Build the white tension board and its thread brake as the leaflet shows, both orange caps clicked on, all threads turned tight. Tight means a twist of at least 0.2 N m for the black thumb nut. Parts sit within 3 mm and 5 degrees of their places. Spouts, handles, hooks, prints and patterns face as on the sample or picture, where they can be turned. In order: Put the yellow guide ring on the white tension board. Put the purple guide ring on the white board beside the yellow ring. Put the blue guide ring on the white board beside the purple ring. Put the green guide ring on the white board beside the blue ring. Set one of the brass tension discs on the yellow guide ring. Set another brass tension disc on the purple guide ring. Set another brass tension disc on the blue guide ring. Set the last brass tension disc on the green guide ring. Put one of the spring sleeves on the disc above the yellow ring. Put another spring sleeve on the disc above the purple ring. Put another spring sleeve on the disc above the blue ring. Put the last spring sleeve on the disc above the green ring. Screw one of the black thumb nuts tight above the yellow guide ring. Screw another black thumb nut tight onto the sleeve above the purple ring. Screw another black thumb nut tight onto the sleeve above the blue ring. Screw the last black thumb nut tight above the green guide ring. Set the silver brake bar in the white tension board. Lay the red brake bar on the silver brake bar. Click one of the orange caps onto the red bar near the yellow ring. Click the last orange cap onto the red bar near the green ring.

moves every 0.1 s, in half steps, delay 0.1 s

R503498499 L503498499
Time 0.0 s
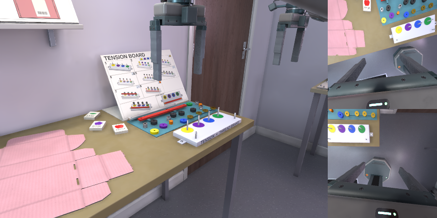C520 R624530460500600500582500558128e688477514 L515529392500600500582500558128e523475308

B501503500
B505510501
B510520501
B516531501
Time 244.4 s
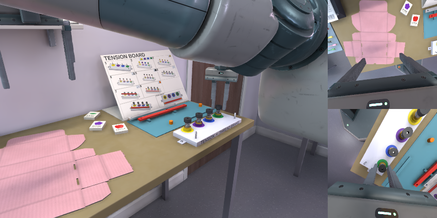C520 R565582470500600500404500528037e642522505 L432529374500600500580500560128e442475290

R502498501499354502500
R503498499499354502500e501482503
R503500499500354500500
R503498499500352500500
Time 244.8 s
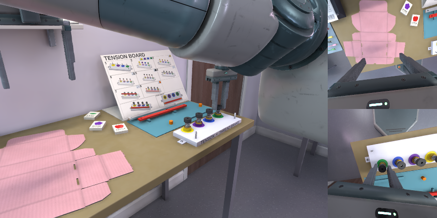C520 R565582470500600500414500448037e642519506 L432529374500600500580500560128e442475290

R503498499500352500500e499482504
R502498501500352500500
R502498501500354500500
R502500501500354500500e499480504
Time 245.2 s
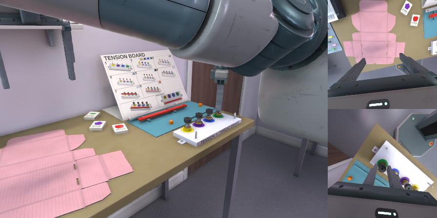C520 R565582470500600500492500400037e642515507 L432529374500600500580500560128e442475290

R503498499500354500500
R503498499500352500500
R503498499500352500500
R503500499498354499500
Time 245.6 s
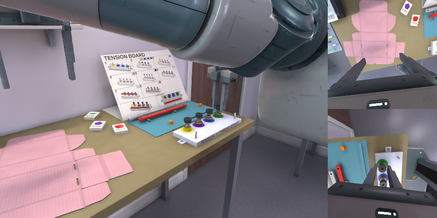C520 R565581470500600501561500420037e642513507 L432529374500600500580500560128e442475290

R502498501498354499500e499484502
R502498501500354500500
R503498499500352500500
R503500497500352500500
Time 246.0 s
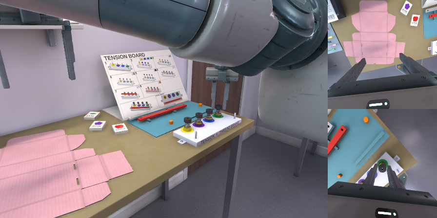C520 R565582470500600500600500502037e642510507 L432529374500600500580500560128e442475290

R501498498500354500500e495482502
R500498500500354500500
R502498501500354500500
R503500499500352500500
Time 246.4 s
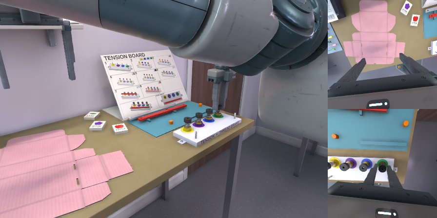C520 R565582470500600500566500575037e641507508 L432529374500600500580500560128e442475290

R503498499500352500500
R503498499500354500500e499486502
R503498499500362500500
R502498501500400500500
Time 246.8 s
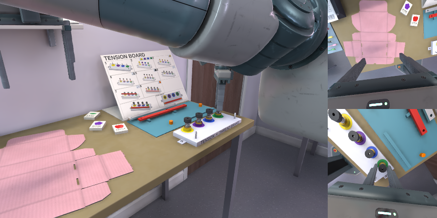C520 R565581470500600500499500600037e641506508 L432529374500600500580500560128e442475290

R503500499500444500500
hold
R503500499500496500464
hold
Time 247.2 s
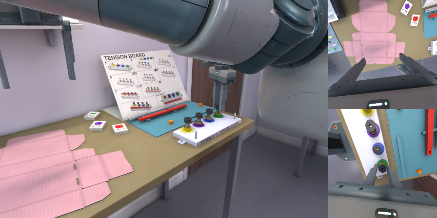C520 R565582470500600500465500594035e641505508 L432529374500600500580500560128e442474290

hold
R503498499
R503498499500508500500
R503498499500546500500
R503498499500590500500e500508500
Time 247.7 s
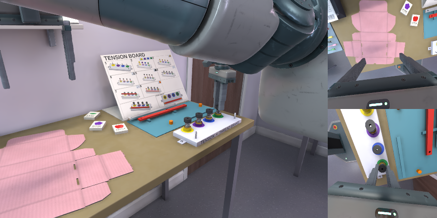C520 R565582470500600500466500594027e641505508 L432529374500600500580500560128e442474290

R503498499500624500500
R503498499500638500500
R503498499500642500500e500508500
R503498499500644500500
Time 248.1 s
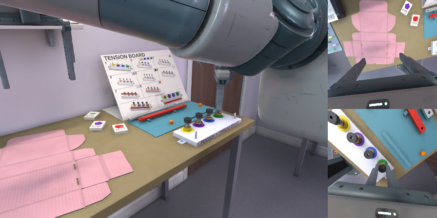C520 R565582470500600500523500597027e641507508 L432529374500600500580500560128e442475290

R503498499500644500500
R503498499500644500500
R503498499500644500500
R503498499500644500500
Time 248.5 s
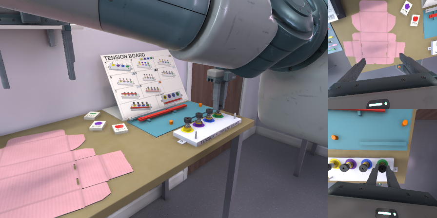C520 R565582470500600500591500540027e642509507 L432529374500600500580500560128e442475290

R503498499500644500500e499512497
R503498499500644500500
R503498499500644500500
R501498498500644500500
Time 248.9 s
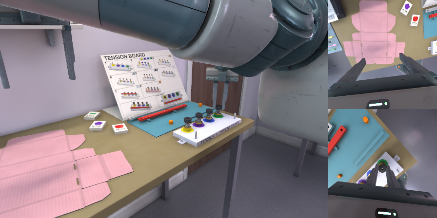C520 R565582470500600500592500461027e642512507 L432529374500600500580500560128e442475290

R501498498500644500500e496514499
R501498498500644500500
R501498498500644500500
R501498498500644500500
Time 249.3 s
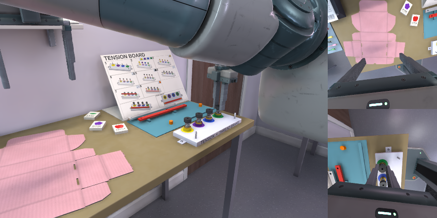C520 R565582470500600500534500406027e642514507 L432529374500600500580500560128e442475290

R501498498500644500500e503516499
R501498498499644502500
R501498498502644501500
R503498499502644501500e501514498
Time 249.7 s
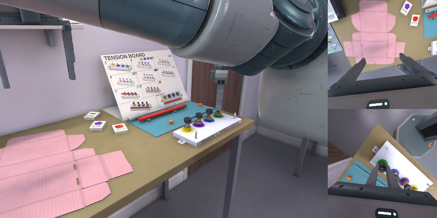C520 R565582470500600500455500411027e642517506 L432529374500600500580500560128e442475290

R503498499500644500500
R503498499500644500500
R503498499500644500500
R502498501500636500500e499514497
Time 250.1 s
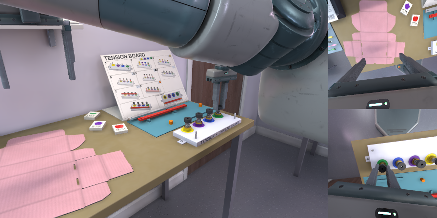C520 R565582470500600500404500472027e642520506 L432529374500600500580500560128e442475290

R502498501500598500500
R502498501500556500500
hold
hold
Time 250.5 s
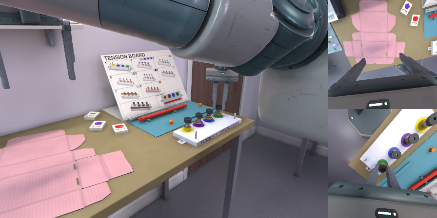C520 R565582470500600500402500522027e642521505 L432529374500600500580500560128e442475290

hold
hold
hold
R503498499500502500513
hold
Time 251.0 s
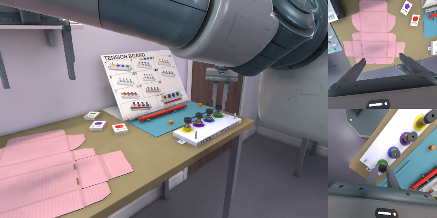C520 R565582470500600500403500525032e642521505 L432529374500600500580500560128e442475290

hold
hold
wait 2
R502486501502470501500
R496472500500438500500
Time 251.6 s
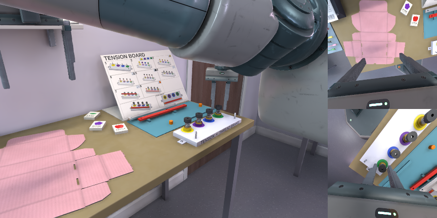C520 R565581470500600500403500523040e642521506 L432529374500600500580500560128e442475290

R469460507500410500500
R437458514500402500497
R403466524500400500500e410470506
R381478529500402500500e392472501
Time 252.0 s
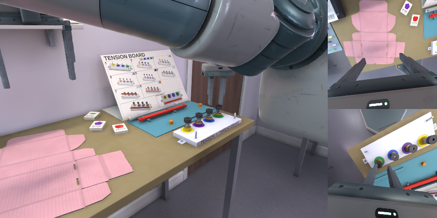C520 R557575472500600500404500471037e634516507 L432529374500600500580500560128e442475290

R370488531500402500500
R368494530501400503496
R368498530501400503500
R368498530501400503500
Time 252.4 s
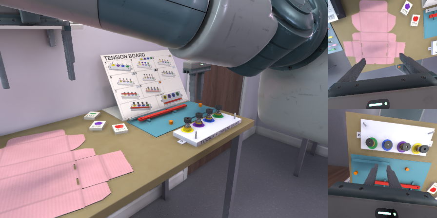C520 R538574476501600500430500429033e619513506 L432529374500600500580500560128e442475290

R367500532501400503500
R367504532501400503496
R369512533501400503500
R372522532501400503500
